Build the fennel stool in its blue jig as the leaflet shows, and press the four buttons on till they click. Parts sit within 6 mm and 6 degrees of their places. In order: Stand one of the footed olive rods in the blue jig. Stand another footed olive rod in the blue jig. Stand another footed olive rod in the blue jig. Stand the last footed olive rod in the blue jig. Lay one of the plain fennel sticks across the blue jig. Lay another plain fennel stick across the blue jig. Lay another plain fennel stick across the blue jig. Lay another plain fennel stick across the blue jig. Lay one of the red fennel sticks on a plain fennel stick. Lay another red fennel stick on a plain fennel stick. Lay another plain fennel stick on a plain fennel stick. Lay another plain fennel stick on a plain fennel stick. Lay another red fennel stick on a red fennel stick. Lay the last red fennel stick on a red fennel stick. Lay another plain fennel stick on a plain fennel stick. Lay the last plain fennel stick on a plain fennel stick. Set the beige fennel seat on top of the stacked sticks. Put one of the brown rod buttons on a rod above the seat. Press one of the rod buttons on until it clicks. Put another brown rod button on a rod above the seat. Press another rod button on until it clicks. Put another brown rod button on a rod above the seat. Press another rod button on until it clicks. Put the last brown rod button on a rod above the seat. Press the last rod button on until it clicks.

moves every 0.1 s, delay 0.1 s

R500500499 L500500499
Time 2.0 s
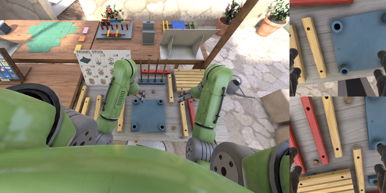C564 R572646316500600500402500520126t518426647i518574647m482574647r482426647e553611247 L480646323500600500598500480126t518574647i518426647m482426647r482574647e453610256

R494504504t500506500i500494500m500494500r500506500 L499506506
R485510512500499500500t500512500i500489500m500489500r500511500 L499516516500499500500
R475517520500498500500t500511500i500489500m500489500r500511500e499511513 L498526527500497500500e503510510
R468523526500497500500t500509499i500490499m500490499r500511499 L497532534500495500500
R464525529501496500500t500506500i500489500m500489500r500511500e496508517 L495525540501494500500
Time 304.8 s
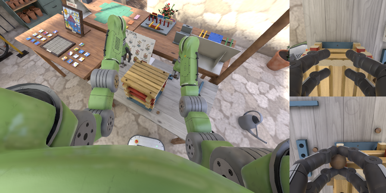C564 R553650368501600501449501414000t519494647i518506647m482504645r482498645e553610292 L464642391499600500552500585024t519520647i518480647m482480646r482521647e459592315

R456485518
R466493513
R480500507
R492500502
hold
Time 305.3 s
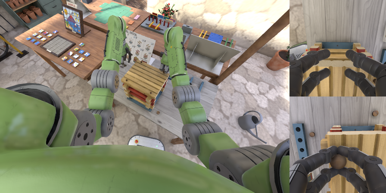C564 R535647376501600500449500414000t519494647i518506647m482504645r482498645e544602300 L464643391499600500552500585024t519520647i518480647m482480646r482521647e459593314

hold
hold
hold
hold
R501499498
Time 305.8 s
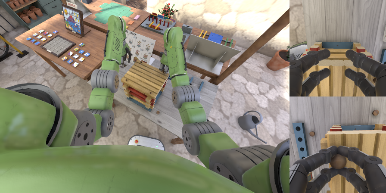C564 R535647376500600501449501414000t519494647i518506647m482504645r482498645e543602300 L464642391499600500552500585024t519520647i518480647m482480646r482521647e459593315

R502499498
hold
hold
hold
R501504501
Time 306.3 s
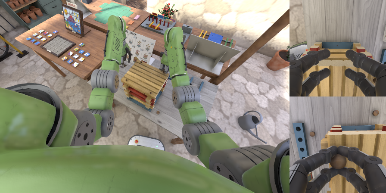C564 R536647376500600501449501414000t519494647i518506647m482504645r482498645e544602300 L464642391499600500552500585024t519520647i518480647m482480646r482521647e459593314

R501508503500501501500
R501508502
R501506500500500500500
R500504498
R500504498
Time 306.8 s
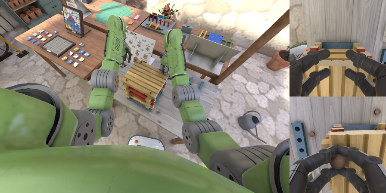C564 R536650377500600500448500414000t519494647i518506647m482504645r482498645e544603301 L464642391499600500552500585024t519520647i518480647m482480646r482521647e459593314

R501503498
R501502498
hold
hold
hold
Rt500504498i500493497m500497498r500504498
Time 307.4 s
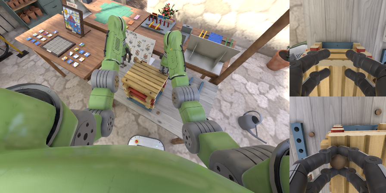C564 R536652377500600500449500414000t519494647i518506647m482504645r482498645e544604301 L464642391499600500552500585024t519520647i518480647m482480646r482521647e459593314

Rt500497499i500501499m500505500r500495500
Rt499489500i500511500m500514501r500486501
Rt499486500i500514500m500516501r500483501
Rt500488500i500514500m500515501r500484501
Rt500495500i500507500m500507500r500492500
Rm500502500r500497500
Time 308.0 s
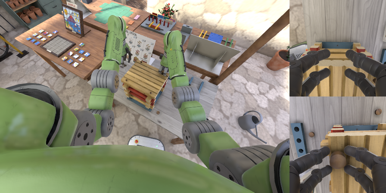C564 R536652377500600500449500414024t518479646i518520646m482520646r482480646e544604301 L464642391499600500552500585024t519520647i518480647m482480646r482521647e459593314

hold
R501493499
R503484499i500499500
R509481501
R518488503
R519496504
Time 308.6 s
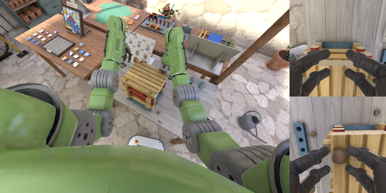C564 R537647378500600501449500414025t518479646i518520646m482521646r482479646e545601302 L464642391499600500552500585024t519520647i518480647m482480646r482521647e459593314

R512503501
R504506499
R500506498
R500508498m500500501
R500511498
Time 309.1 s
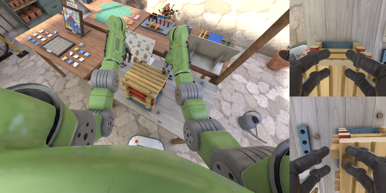C564 R542647379499600501449500414025t518479646i518520646m482520645r482479646e547601303 L464642391499600500552500585024t519520647i518480647m482480646r482521647e458593314

R501512499
Rm500503503
Rm500506504
R502510498m500507505
R502507498m500508505
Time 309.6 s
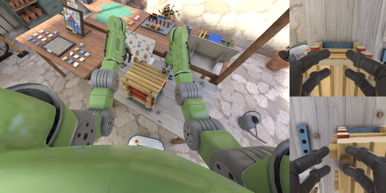C564 R542648380499600501449500414025t518479646i518520646m482516643r482479646e547601304 L464642392499600500552500585024t519520647i518480647m482480646r482521647e459593316

R502501497m500509506
R499497496m500509506
R494495495m500509504
R488495494m500507503
R483497492 L500498497
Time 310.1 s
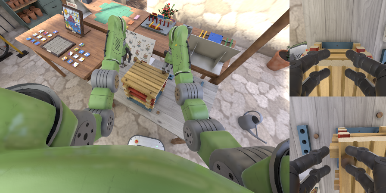C564 R541647379499600500448500414025t518479646i518520646m482522649r482479646e546601303 L464643391499600500552500585024t519520647i518480647m482480646r482521647e459593314

R485498493m500498498
R493499495m500495497
Rm500495497
hold
hold
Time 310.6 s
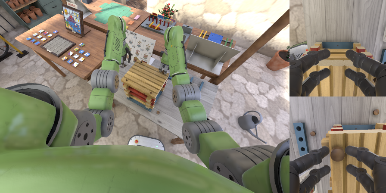C564 R536646377500600501449500414025t518479646i518520646m482522647r482479646e544601302 L464642391499600500552500585024t519520647i518480647m482480646r482521647e459593315

R501507498t500505500i500496500m500494500r500504500
R500513498m500495500
R499513498t500505500i500496500m500495500r500504500
R500507498t500505500i500496500m500494500r500504500
R501504498t500505500i500496500r500504500
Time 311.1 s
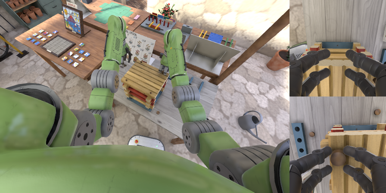C564 R536650377500600500449500414017t518484646i518517646m482517647r482482646e544603301 L464642391499600500552500585024t519520647i518480647m482480646r482521647e459593314

Rt500505500i500496500m500495500r500504500
Rt500505500i500496500m500494499r500504500
Rt500505500i500496500m500494499r500504500
Rt500505500i500496500m500495500r500504500
Rt500505500i500496500m500495500r500504500
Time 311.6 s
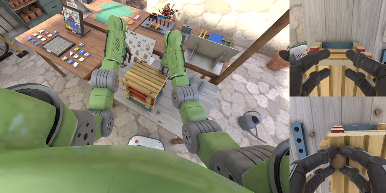C564 R536652377500600500449500414003t518491647i518511646m482509647r482488646e544604301 L464642391499600500552500585024t519520647i518480647m482480646r482521647e459593314

Ri500495500r500504500
Ri500495500r500505500
Rr500505500
Rt500505498i500495498m500493497r500504498
R500498498t500508496i500491495m500489495r500508496
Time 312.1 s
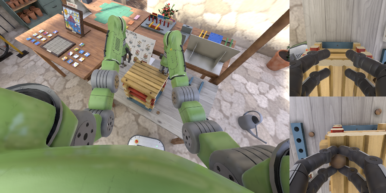C564 R536652377500600500449500414000t519494648i518508648m482508648r482492647e544604301 L464642391499600500552500585024t519520647i518480647m482480646r482521647e459593314

R500497498i500492496r500507496
R501496499i500491495m500489495r500508496
R501495499i500491496
hold
hold
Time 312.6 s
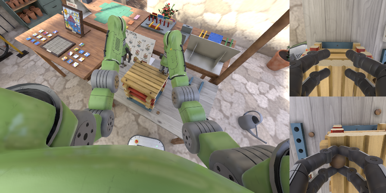C564 R536651377500600500449500414000t519495647i518507647m482506647r482493646e544604301 L464642391499600500552500585024t519520647i518480647m482480646r482521647e459593314

hold
Rt499505497i500493496m500492496r500506497 L486499492500498500500
Rt499497499i500501499m500501499r500498499 L471499485500495500500
Rt499488500i500510500m500511500r500490500 L458500479500491500500
Rt499486500i500513500m500514500r500488500 L451500476500486500500
Rt500487500i500513500m500514499r500488500 L447500475500483500500
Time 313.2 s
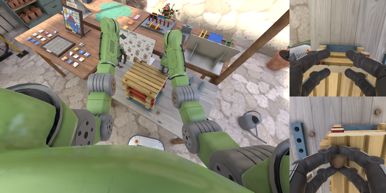C564 R536651377500600500449500414003t519490646i518510646m482509647r482490646e544604300 L454642386499600501546500589024t519520647i518480647m482480646r482521647e454595309

R500499497t500494500i500507500m500508500r500494500 L447500476500481500500
R501492498i500502500m500503500e500500502 L448500477499480500500e480500487
R503485498t500501500 L448500477499481500500
R511486494m500499500 L448500477499482500500
R521493486 L450500477500485500500
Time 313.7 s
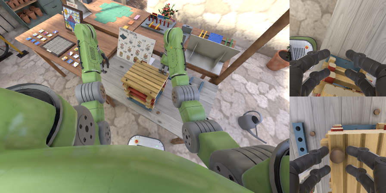C564 R536647377500600501448501414026t518479647i518521646m482521647r482479646e544603302 L426643375500600501515499599024t519520647i518480647m482480646r482521647e444597301

R534502478 L460500480500490501500
R544508472 L472499484499495501500
R548514469 L486498491499498501500
R547518470
R545523470
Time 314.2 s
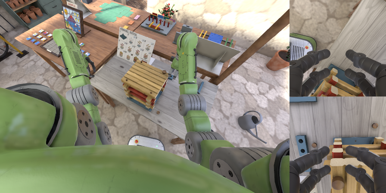C564 R554648367500600501448501414025t518480647i518521646m482520646r482479646e553609292 L407643367501600500498500600024t519520647i518480647m482480646r482521647e437598297

R543526470
R540526469
R540526468
R541525468
R541524468
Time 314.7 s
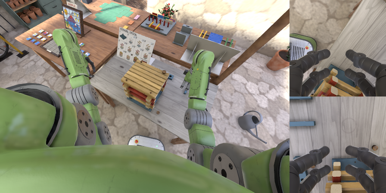C564 R573660353499600501449500414025t518480647i518521646m482520646r482479646e560619277 L407643367500600500498500600024t519520647i518480647m482480646r482521647e437597297

R541524468
R541524468
R541524469
R540525469
R539527469
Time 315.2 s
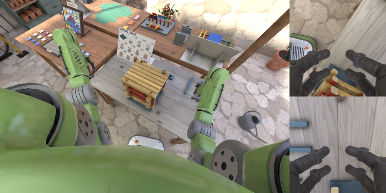C564 R597674335499600501449500414025t518480647i518521646m482520646r482479646e565626266 L407643367500600500498500600024t519520647i518480647m482480646r482521647e437597297

R538529469
R536533471
R533537474
R528543479
R521545483
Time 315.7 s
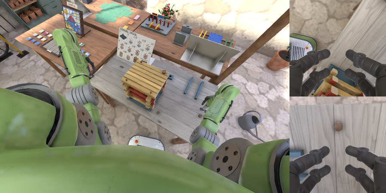C564 R616691320499600500449500414025t518480647i518521646m482520646r482479646e569631260 L407643367500600500498500600024t519520647i518480647m482480646r482521647e437598298

R513540490
R506530495
R501516498
hold
hold
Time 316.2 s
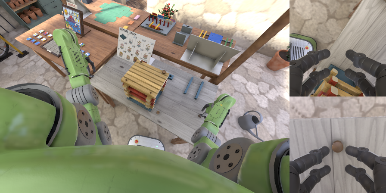C564 R622709315499600500449500414025t518480647i518521646m482520646r482479646e571634259 L407643367500600500498500600024t519520647i518480647m482480646r482521647e436597297

hold
hold
R500500500
R499500500
hold
hold
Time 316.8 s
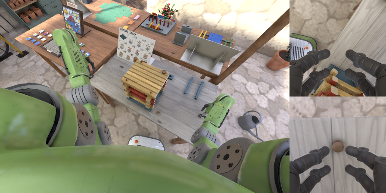C564 R622709316500600500449500414025t518480647i518521646m482520646r482479646e571634259 L407643367500600500498500600024t519520647i518480647m482480646r482521647e437597297

hold
R501509499
R501520499
R501527499
R501529498
R500524498
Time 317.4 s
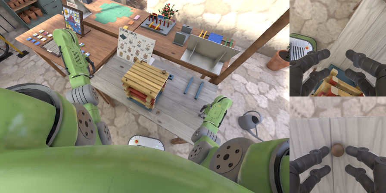C564 R622716316499600500449500414025t518480647i518521646m482520646r482479646e572634260 L407643367500600500498500600024t519520647i518480647m482480646r482521647e437598298

R500516499
R500507499
hold
hold
hold
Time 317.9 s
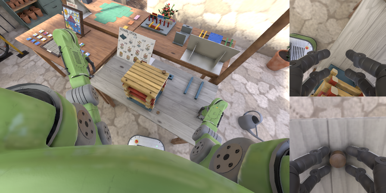C564 R622724315500600500448500414025t518480647i518521646m482520646r482479646e574634262 L407643367500600500498500600024t519520647i518480647m482480646r482521647e437597297

R500500500t500503500i500498500m500498500r500502500
Rt500505500i500496500m500495500r500504500
Rt500505500
Rt500505500i500496500m500495500r500504500
Rt500505500i500496500m500495500r500504500
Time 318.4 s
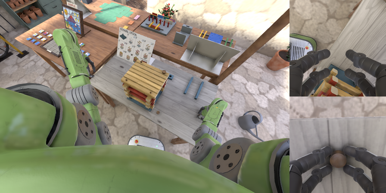C564 R622724315500600500449500414016t518485647i518517646m482516646r482483646e574634262 L407643367500600500498500600024t519520647i518480647m482480646r482521647e437597297

Rt500505500i500496500m500495500r500504500
Rt500505500i500496500m500495500r500504500
Rt500505500i500496500m500495500r500504500
Rt500505500i500496500m500495500r500504500
Rt500499500i500496500m500501500r500504500
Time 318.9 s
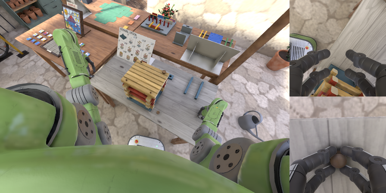C564 R623724315500600500449500414005t518491647i518512646m482510647r482488646e574634262 L407643367500600500498500600024t519520647i518480647m482480646r482521647e437598297

Ri500495500r500504500
Ri500495500r500504500
Ri500495500r500504500
Rt500503499i500497499m500496499r500502499
Rt500507497i500493496m500490496r500507496
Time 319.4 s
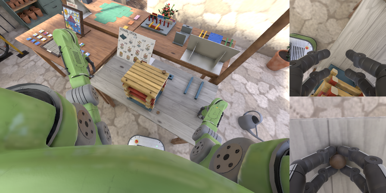C564 R623724315500600500448500414001t519490647i518507647m482511647r482493647e574634262 L407643367500600500498500600024t519520647i518480647m482480646r482521647e437598297

Rt500507497i500492496m500490496r500508496
hold
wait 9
R500498499
R500493499
R500486499
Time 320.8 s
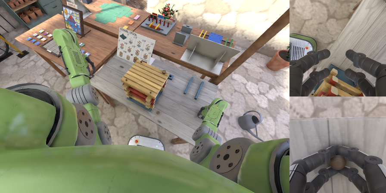C564 R623724315500600500449500414000t519493646i518506646m482507645r482494645e574634262 L407643367500600500498500600024t519520647i518480647m482480646r482521647e437597297

R499476499
R497467500
R492456501
R486449503
R479448507
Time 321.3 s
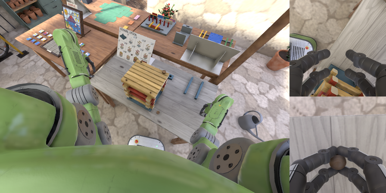C564 R620707316500600501448501414000t519493646i518506646m482507645r482494645e570634258 L407643367500600500498500600024t519520647i518480647m482480646r482521647e437597297

R473451509
R466455511
R461460513
R456465514
R454469515
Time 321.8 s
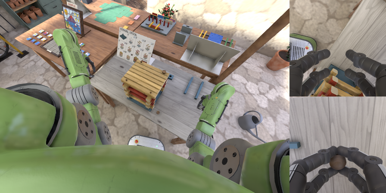C564 R604683322501600501449501414000t519493646i518506646m482507645r482494645e563631256 L407643367500600500498500600024t519520647i518480647m482480646r482521647e437597297

R452472515
R451473516
R451473516
R451473515
R451473514
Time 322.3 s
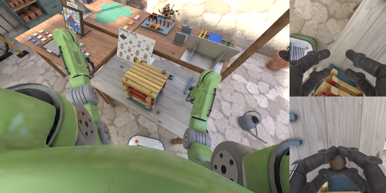C564 R579669330501600501448501414000t519493646i518506646m482507645r482494645e558628258 L407643367500600500498500600024t519520647i518480647m482480646r482521647e437597297

R452472514
R452472513
R451472513
R450475512
R449479512
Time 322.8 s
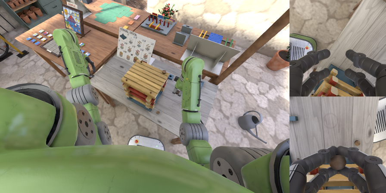C564 R553654338501600501449501414000t519493646i518506646m482507645r482494645e552620264 L407643367500600500498500600024t519520647i518480647m482480646r482521647e437598297

R447484512
R446487513
R446490513
R446492513
R446494513
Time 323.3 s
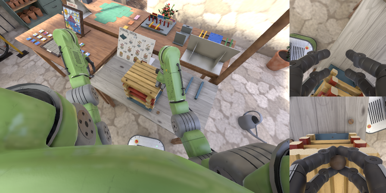C564 R525647345501600500449500414000t519493646i518506646m482507645r482494645e543613274 L407643367500600500498500600024t519520647i518480647m482480646r482521647e437597297

R446495513
R446496513
R445496513
R446497513
R446498513
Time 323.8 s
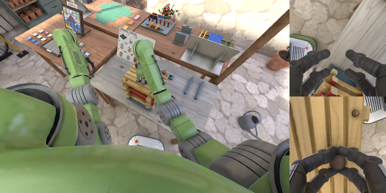C564 R496645352501600500449500414000t519493646i518506646m482507645r482494645e528610286 L407643367500600500498500600024t519520647i518480647m482480646r482521647e437598297

R446498514
R448499513
R458501510
R471503507
R486503503
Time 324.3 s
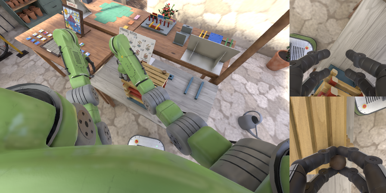C564 R470646359501600499449500414000t519493646i518506646m482507645r482494645e513601296 L408643366500600500498500600024t519520647i518480647m482480646r482521647e438598297

hold
Re501485499
hold
R501499499
hold
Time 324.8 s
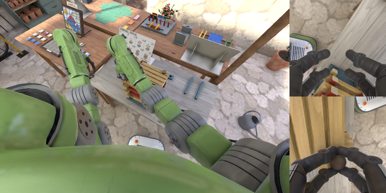C564 R467647360500600500449500414000t519493646i518506646m482507645r482494645e510600297 L408643367500600500498500600024t519520647i518480647m482480646r482521647e437597297

R501502499
R502507500
R502509500
R502507499
R502505498
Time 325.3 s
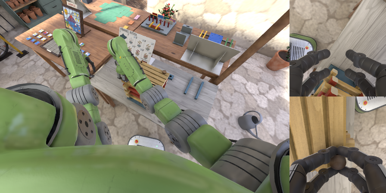C564 R468649360500600500449500414000t519493646i518506646m482507645r482494645e511600297 L408643367500600500498500600024t519520647i518480647m482480646r482521647e438597297

R502504498
R501503499
R501502499
R501501498
hold
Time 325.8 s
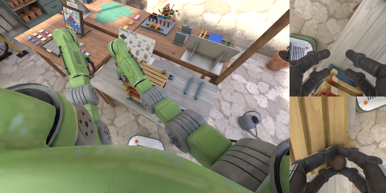C564 R468652360500600500449500414000t519493646i518506646m482507645r482494645e511601297 L408643367500600500498500600024t519520647i518480647m482480646r482521647e438597297

hold
Rt500503499i500495498m500495498r500504498
Rt500496500i500503499m500503500r500497500
Rt500489501i500512501m500510501r500488501
Rt500487501i500514501m500513501r500486501
Rt500488501i500514501m500512501r500488501
Rt500495500i500512501m500506500
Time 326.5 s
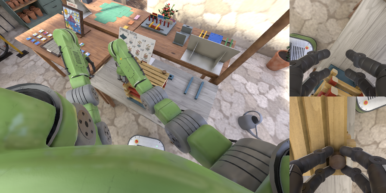C564 R468652360500600500449500414013t519484646i518513646m482515646r482485646e511601297 L408643367500600500498500600024t519520647i518480647m482480646r482521647e438597297

Ri500504500m500502500r500498500
R501499499i500499500
R501494499
R501486499
R505483499500499500500
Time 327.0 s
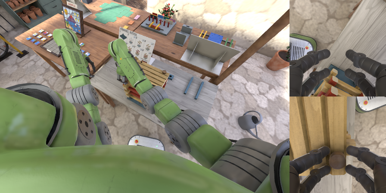C564 R468651360500600500448500414025t519480646i518521647m482520646r482479646e511601297 L408643367500600500498500600024t519520647i518480647m482480646r482521647e438597297

R511487501
R515492503
R516496503
R513499502
R508503500
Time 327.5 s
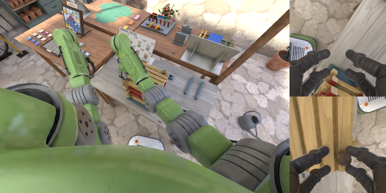C564 R472646362500600500449500414025t519479646i518521647m482520646r482479646e513601298 L408643367500600500498500600024t519520647i518480647m482480646r482521647e438597297

R503505499
R501507498
R501508498
R501511498
R502512498m500503502
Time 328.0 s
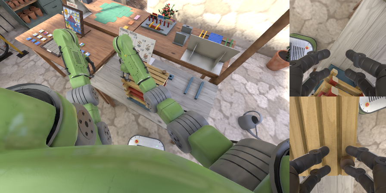C564 R474648363499600501449500414025t519479646i518521647m482518645r482479646e514602298 L408643367500600500498500600024t519520647i518480647m482480646r482521647e437598297

Rm500505504
Rm500506505
Rm500507506
R503507499m500509506
R503501498
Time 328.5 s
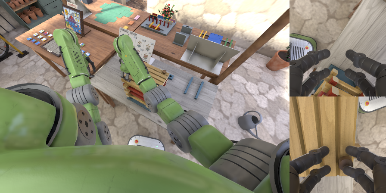C564 R473648364498600501449500414025t519479646i518521647m482516644r482479646e514602299 L408643367500600500498500600024t519520647i518480647m482480646r482521647e437598298

R500498497m500510506
R494496496m500509504
R488496493
R484497491
R486497492m500500499
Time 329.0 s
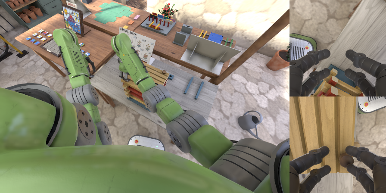C564 R472646362499600500449500414025t519479646i518521647m482523649r482479646e512600297 L407643367500600500498500600024t519520647i518480647m482480646r482521647e437597297

Rm500495497
Rm500494497
R502500499
hold
hold
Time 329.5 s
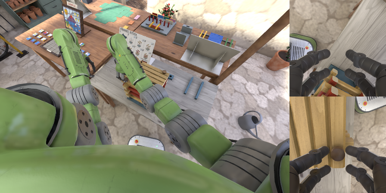C564 R468646361500600500449500414025t519479646i518521647m482521647r482479646e510599297 L408643367500600500498500600024t519520647i518480647m482480646r482521647e438597297

hold
R501499497
R502499496
hold
R502498498
